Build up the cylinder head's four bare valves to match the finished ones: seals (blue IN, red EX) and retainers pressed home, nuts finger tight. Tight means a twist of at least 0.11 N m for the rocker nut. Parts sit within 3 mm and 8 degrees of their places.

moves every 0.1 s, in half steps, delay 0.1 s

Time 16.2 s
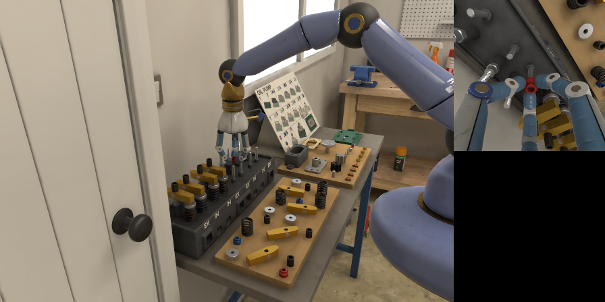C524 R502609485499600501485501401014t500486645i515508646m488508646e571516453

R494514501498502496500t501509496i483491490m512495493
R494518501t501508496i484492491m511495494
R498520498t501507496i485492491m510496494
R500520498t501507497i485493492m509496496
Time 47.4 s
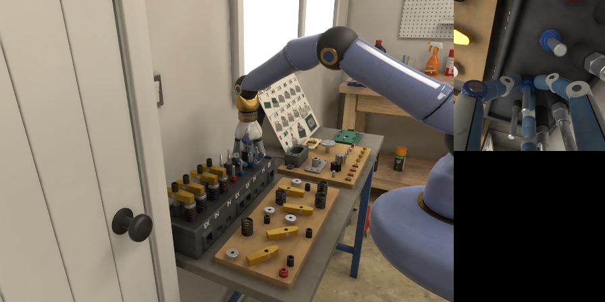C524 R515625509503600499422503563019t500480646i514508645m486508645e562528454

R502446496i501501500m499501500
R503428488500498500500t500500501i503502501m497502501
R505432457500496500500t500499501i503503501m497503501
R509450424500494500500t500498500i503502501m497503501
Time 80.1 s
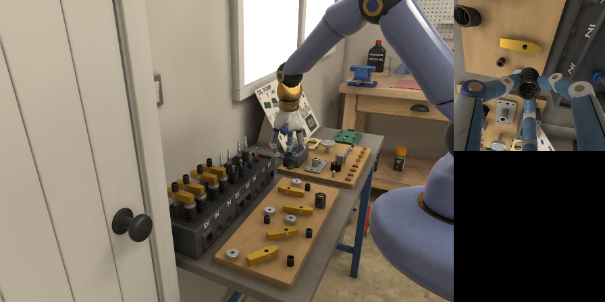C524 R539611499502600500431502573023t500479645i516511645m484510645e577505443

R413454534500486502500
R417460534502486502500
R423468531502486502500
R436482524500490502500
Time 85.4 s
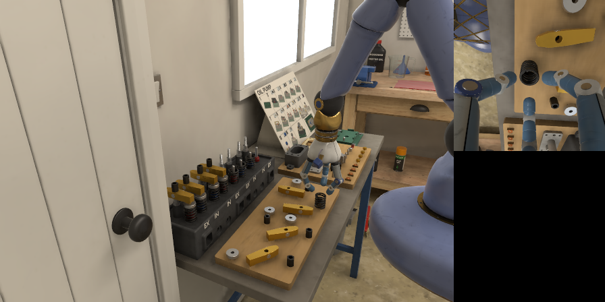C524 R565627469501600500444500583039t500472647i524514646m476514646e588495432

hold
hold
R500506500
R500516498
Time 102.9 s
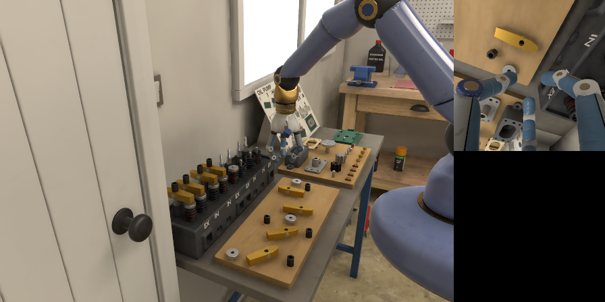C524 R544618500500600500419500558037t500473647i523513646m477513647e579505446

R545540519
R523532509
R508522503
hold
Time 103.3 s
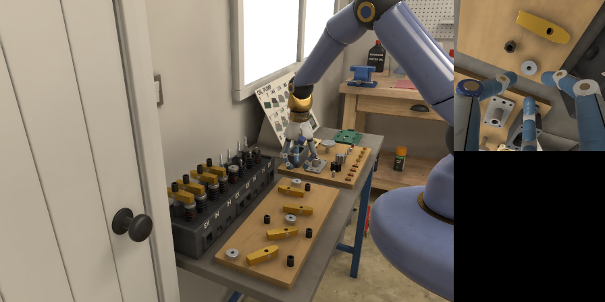C524 R554626504501600500419501559037t500473647i523513646m477513647e581507451

hold
hold
R500508500
R500518500
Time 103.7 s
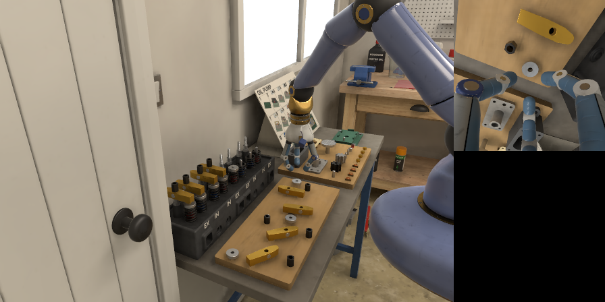C524 R554627504501600500419501559037t500473647i523513646m477513647e580508452

R500534500500502500500
R498544500
R498546500
R500540500
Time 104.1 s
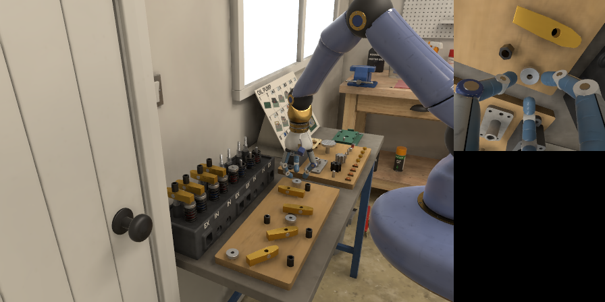C524 R554635504501600500420501560037t500473647i523513646m477513647e578511454

R502530500502500502500
R500520500
R500510498
hold
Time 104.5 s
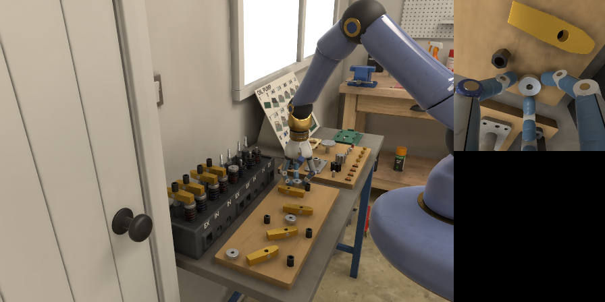C524 R554641504501600500420500560037t500473647i523513646m477513647e576515457

R500502500
Ri501501500
Rt500503500i498499500m502499500
Rt500505500i496498500m504498500
hold
Rt500505500i496498500m504498500
Rt500513495i485491493m516491493
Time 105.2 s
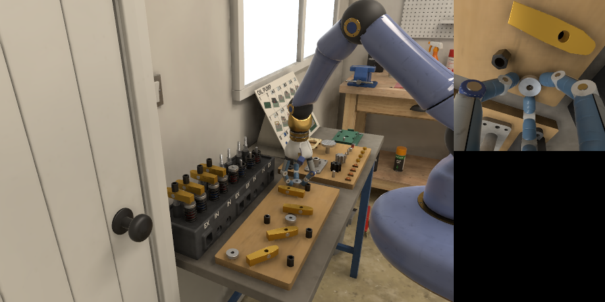C524 R554641504501600500420501560030t500477647i520511646m480511647e576515457

Rt500525487i471483481m529484481
Rt500526485i469482478m531482478
Rt500519490i477488486m523486485
R500498500t500511495i485493492m515490491
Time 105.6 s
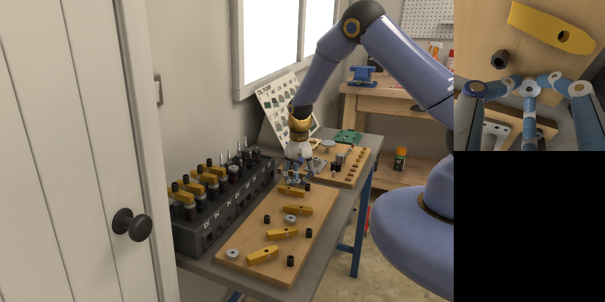C524 R554641504501600500420500560023t500481646i517509645m483510646e576515457

R500486500t500509496i487495494m512492493
R498468500t500510496m514491493e502486482
R487444495500502500500t500511495i486493493m516491491
R471424493500506500500t500512494i485492492m517490490
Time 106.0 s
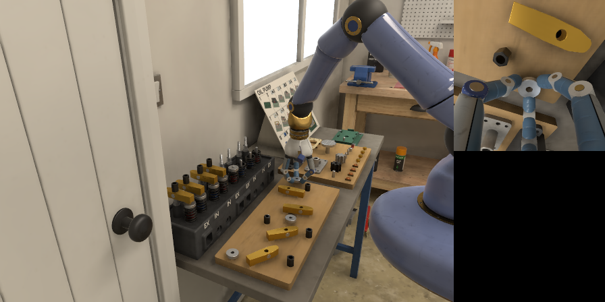C524 R554638504501600501420500560024t500480646i517510645m482510646e576514456

R444422488500512500500
R419430483500518498500
R405442479500520498500t500513494i484492491m518490490
R399450478500522500500t500514493i482491490m519489489
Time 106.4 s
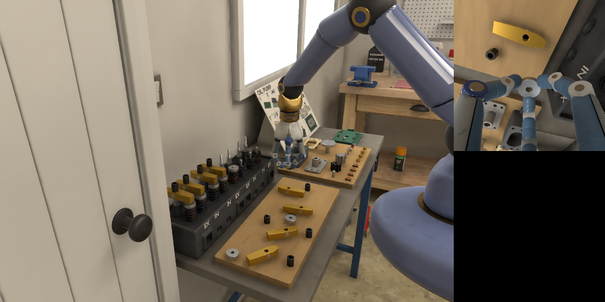C524 R543622502501600501425500566024t500480646i517510645m482510646e576509447

R399454478498522500500m520489489
R399456480498522500500
R405462481500520502500
R417472482500516502500t500515493m520488488
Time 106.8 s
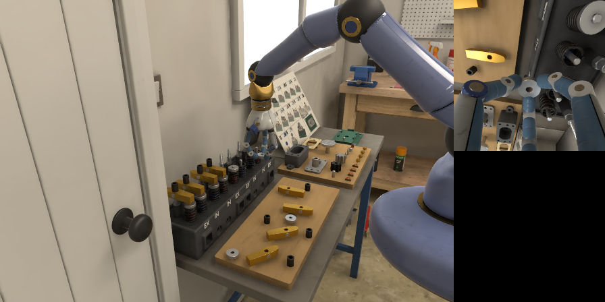C524 R521612497502600500437501577023t500480645i517510645m483510646e568513442

R442488487500512502500
R465504492500508500500
R483506496
hold
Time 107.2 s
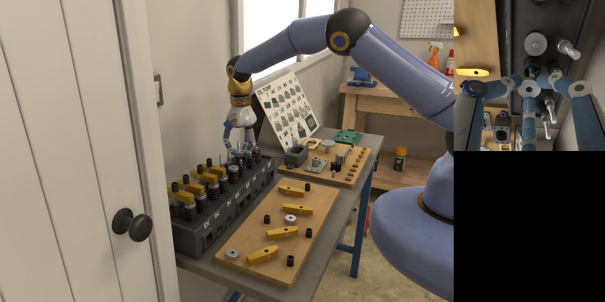C524 R508609494502600500444501583023t500480645i517510645m482510646e562519441

R500500500500500502500
hold
hold
R500506500502504502500
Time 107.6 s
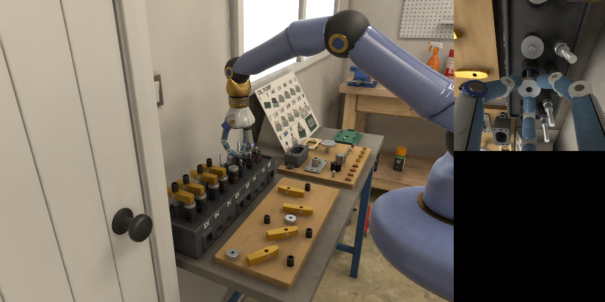C524 R507609494501600500445501583023t500480645i517510645m482510646e562520441

R500514500502508502500
R500520500
R500522500
R500520500
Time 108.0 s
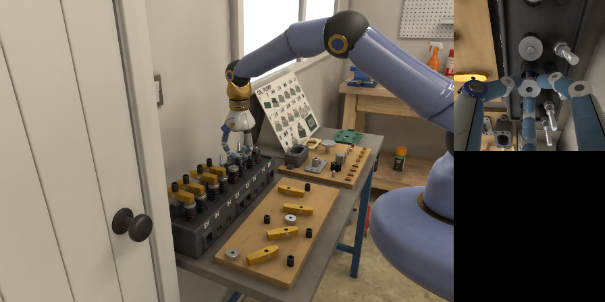C524 R507612494501600501448499585023t500480645i517510645m482510646e561520441

R500516498
R500514500
R500514500
R500514500
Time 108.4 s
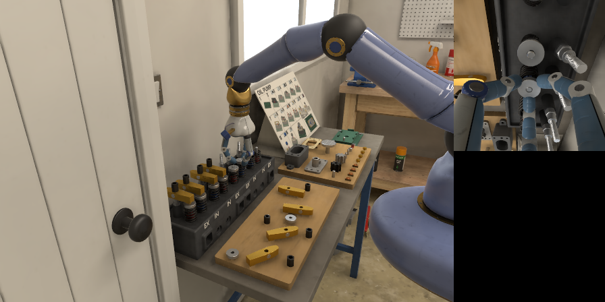C524 R507616494501600501448500585023t500480645i517510645m482510646e560522442

R500514500
Ri481492490m521489488
Ri480491489
R500504502t500515493i479491489m523488487
R500498502t500516493
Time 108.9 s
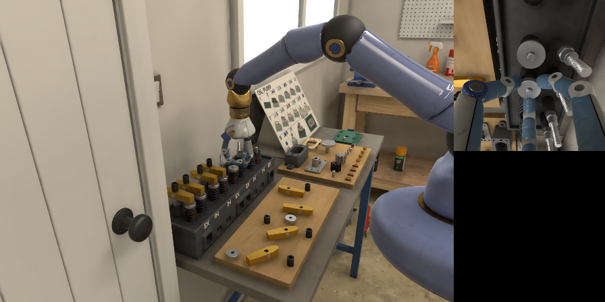C524 R507617494500600501448499585023t500481645i517510645m483510645e560522442

R500498502i479491488m523487486
Rm522488487
hold
Rt500514493i481492489m520489488
Rt500511495i485494493m515491492
Rt500504499i495498498m506497498
Rt500499500i501500500m500501500
Rt500499500i501501500m499501500
Rt500499500i501501500m499501500
Rt500498500i501501500m498501500
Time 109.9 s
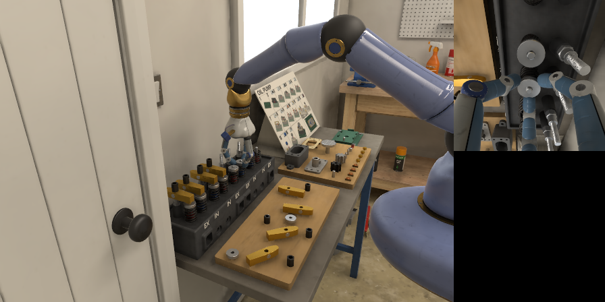C524 R507617494501600501448499585028t500478646i519511646m481511646e560522442

Rt500497500i502502500m497502500
Rt500497499
Rm499501500
Rt500499500i502501500m499501500
R500498500t500499501
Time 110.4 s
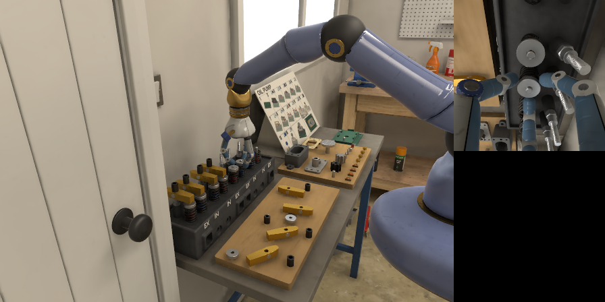C524 R507617494501600501448499585034t500475646i521512646m478513646e560522442

R500488500t500499501i502501501m499501501
R504476496
R514466484500490500500t500499500
R524466467500476498500i501500500m499500500
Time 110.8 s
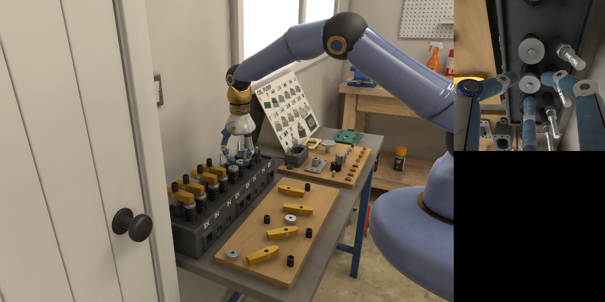C524 R508612493500600501446499584037t500474646i523513647m477514647e562518440

R540484447500460498500
R552506431500450498500
R560520424498444498500
R559526422498444498500
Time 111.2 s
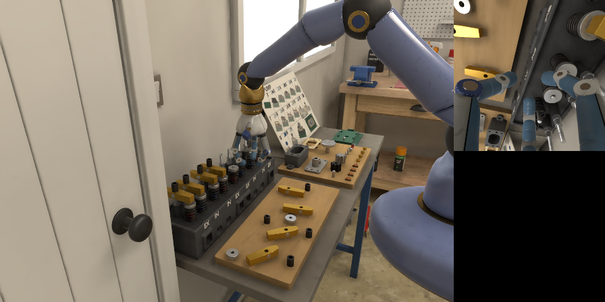C524 R517612482500600501424499565038t500473646i523513646m477513647e568510435

R559530422498444498500
R559530422498444498500
R558528425498444498500
R556530429500448498500e526478479
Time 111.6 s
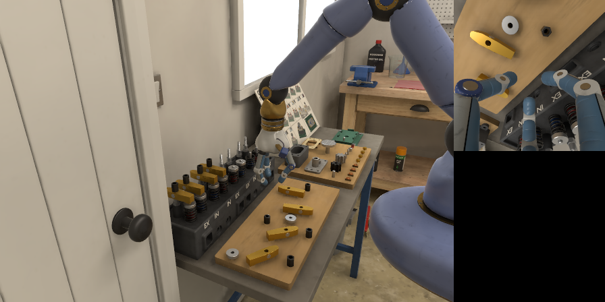C524 R530618465500600501404500528038t500473646i523513646m476513647e577501430

R547532438500456498500e516486482
R538532449498464498500e507494491
R525526469498476498500
R512520484498488500500
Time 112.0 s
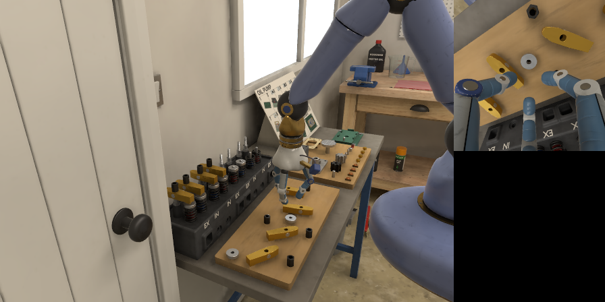C524 R539625453500600501400500498038t500473646i523513646m476513647e581498427

R505512493500496500500
hold
R500500500
hold
hold
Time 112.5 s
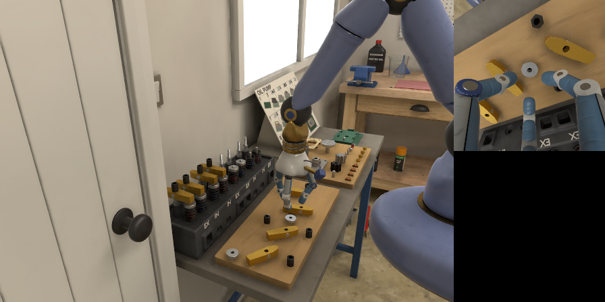C524 R540627452501600501400501494038t500473646i523513646m476513647e581498427

R500508500
R500518500
R498534502
R500546502
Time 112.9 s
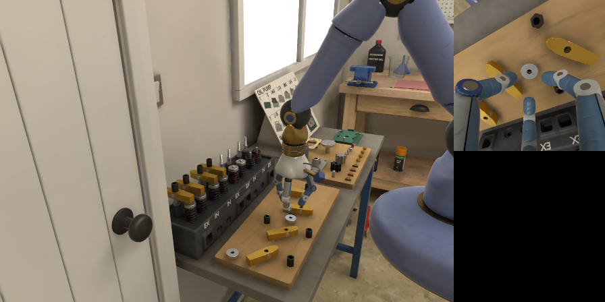C524 R540630452501600501400501494038t500473646i523513646m476513647e579499428

R500546500
R500540500500500500500
R500530500
R500520500
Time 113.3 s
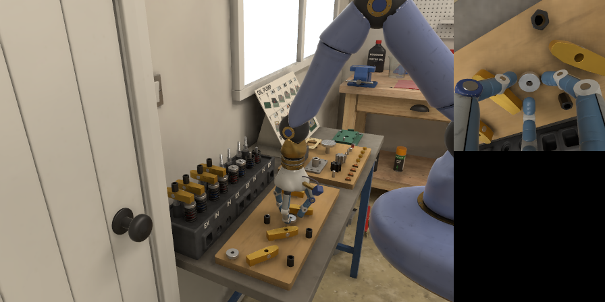C524 R540639452501600500400501494038t500473646i523513646m476513647e573504431

R500510500
hold
hold
Rt500505500i496498500m504498500
hold
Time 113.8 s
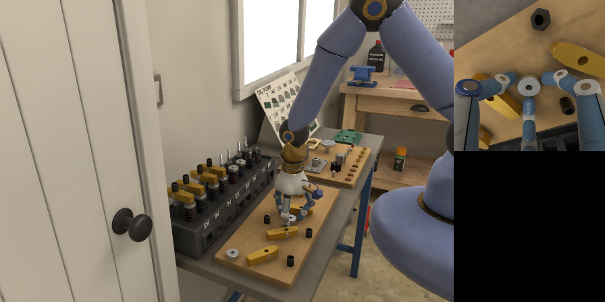C524 R540641452501600500400501494038t500473646i523513646m476513646e572506432

Rm504498500
Rt500503500i496498500m504498500
Rt500512495i485492493m515491493
R500502500t500524487i472484481m529484481
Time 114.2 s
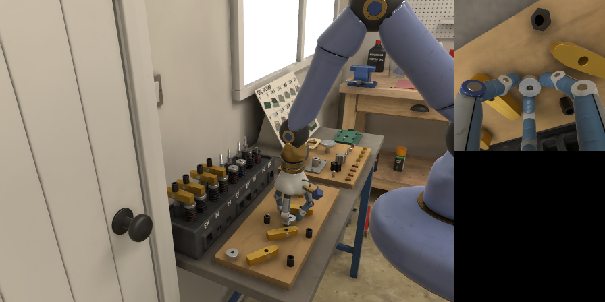C524 R540641452501600500400501494029t500478647i520511646m481511646e571506432

Rt500528483i467481475m533481474
Rt500524487i472484480m529483479
R500492500t500522488i473486482m528484480
R500480500
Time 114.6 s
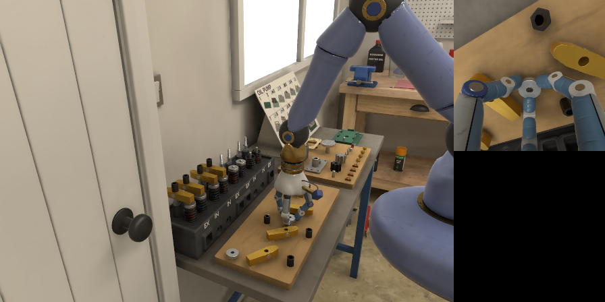C524 R540641452501600501400501494022t500481645i517509644m483510645e571506432

R495460513
R488440532500502500500
R476434555500504500500
R467440578500506498500
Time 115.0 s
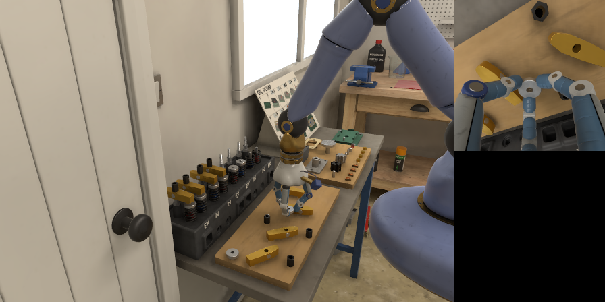C524 R538633455501600500400501495022t500481645i517509644m483510645e576502431

R460448591500508498500
R459454595500510500500t500521489i473487483m528483480
R461456595500508500500
R461458595502508500500
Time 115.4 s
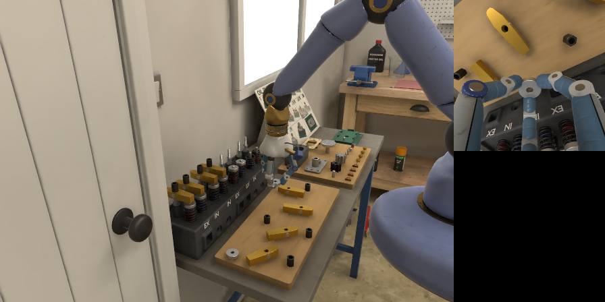C524 R531621473501600500400501500022t500481645i517509644m483510645e577503436

R459460595502508500500
R459460593500508502500i473487483m527483480
R462464589500508502500
R465472583502508502500i473488483
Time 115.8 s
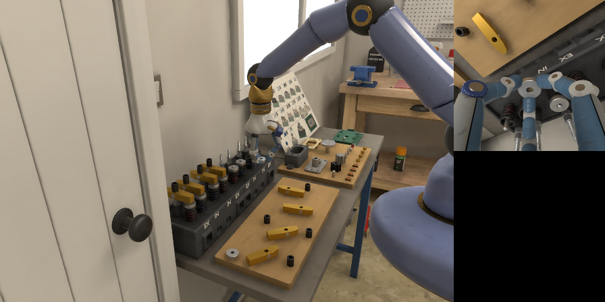C524 R522612493502600500400502506022t500481645i517509644m483510645e573510445

R472484566502506500500
R481498545
R491506523502502502500
R497504508
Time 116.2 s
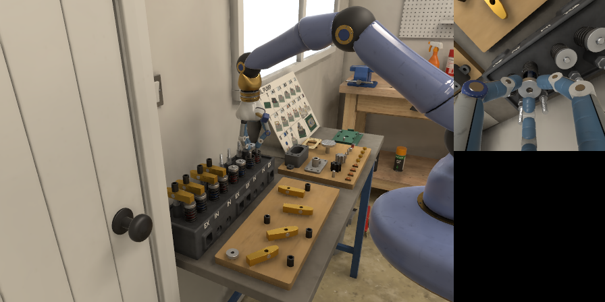C524 R516609507502600500401502510023t500481645i516510644m482509645e569519453

hold
hold
R500508498502500502500
R500516496504500502500
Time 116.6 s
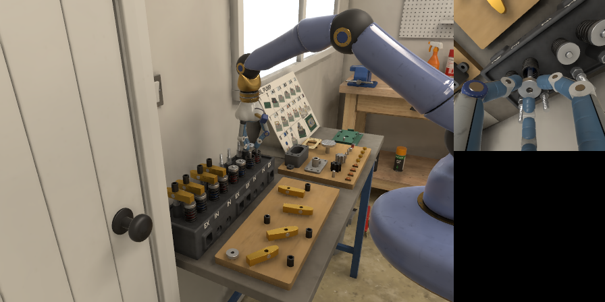C524 R516610509501600501401501511023t500481645i516510644m482509645e569519453

R500520496
R500520498i474487484m529484480
R500520498
R500516498
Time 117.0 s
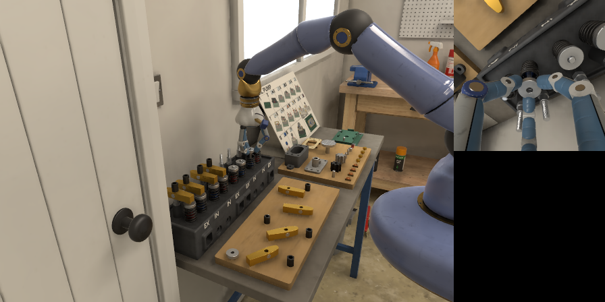C524 R516613508501600502401501511023t500481645i516510644m482509645e568520453

R500514498
R500514498
R500516500t500520489m528485480
R500518500
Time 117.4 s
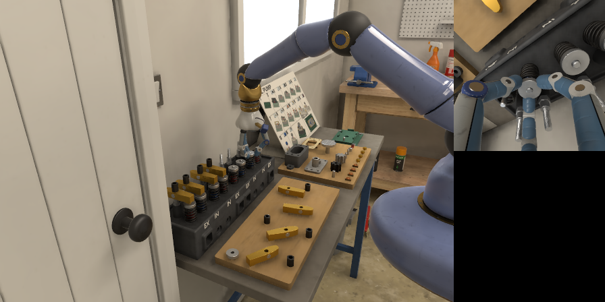C524 R516616508501600503401500511022t500481645i516510644m482510645e568521453

R500518500
Rt500523487i471486481m530483479
R500508500t500525486i469485479m532482477
R498502500t500526485i468482476
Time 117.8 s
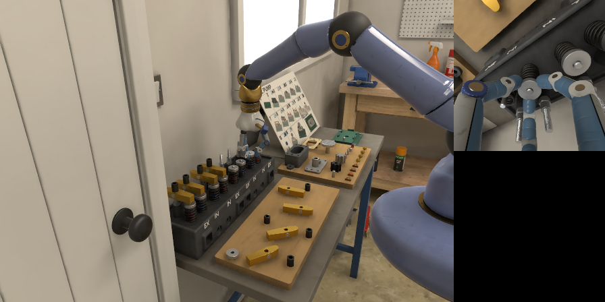C524 R516617508500600503401500511022t500481645i517509644m483510644e568521453

R498502500m532481476
hold
hold
Rt500514494i483491491m518490491
Rt500501500i499500500m501500500
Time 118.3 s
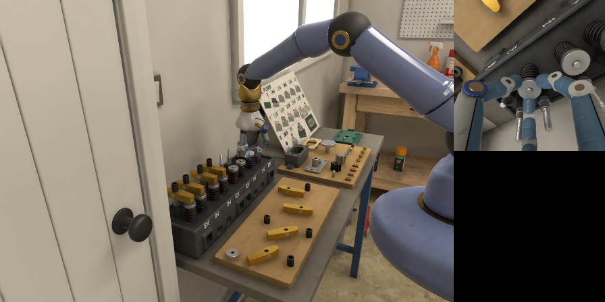C524 R516617508501600503401500511022t500481645i517508644m483510644e568521454

Rt500499500i501500500m499500500
R500504500t500499500i501501500m499501500
Rt500499499i501501500m499501500
Rt500499499i501501500m499501500
